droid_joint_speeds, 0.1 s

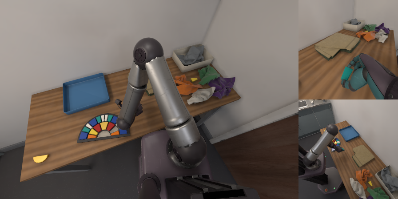R joints -26 57 36 126 73 -76 37, 380 237 75, 49 33 -81, 53 -85 -3, 27, tips 15 18 124, 14 75 125, 6 45 63, -10 43 56, -22 42 51. Torso joints 755. Base. Camera 8 151 803, 49 -4 -87, -7 -100 0

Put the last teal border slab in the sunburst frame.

[-0.60, 0.31, 0.19, -0.17, 0.17, -0.30, 0.27, 0.87, 0.000, 0.000, 0.000, 0.000, 0.000, 0.000, 0.000, 0.000, 0.000, 0.000, 0.000, 0.000, 0.000, 0.000, 0.000, 0.001, 0.000, 0.000, 0.00]
